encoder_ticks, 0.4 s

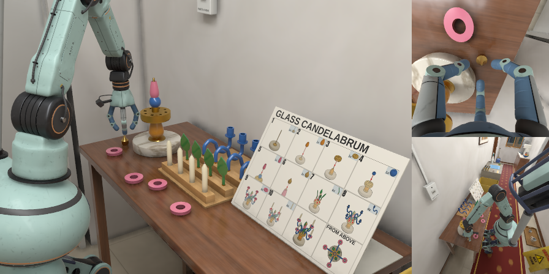R joints -27 16 119 -9 36 -22, 344 188 68, 0 -1 -100, 56 83 -1, 46, tips 0 -31 147, 27 16 147, -27 16 146. Torso joints 175. Base. Camera -538 -1146 669, 65 66 -38, 71 -70 -1
1736,2233,3402,1944,2455,1800,46,0,-31,147,27,16,147,-27,16,146,175,0,0,2048

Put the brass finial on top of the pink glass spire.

1736,2247,3403,1942,2440,1804,47,0,-31,147,27,16,147,-27,16,146,175,0,0,2048
